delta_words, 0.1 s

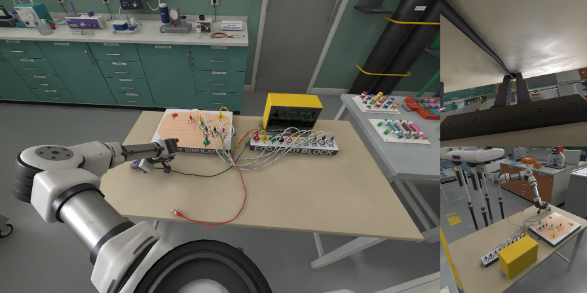R -372 631 470, -80 59 9, -9 2 -100, 11. Base. Camera 1466, 0 74 68, 100 0 0

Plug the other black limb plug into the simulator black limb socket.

R right 1 up 4 away 1 tipright 1 close 11 B500500500
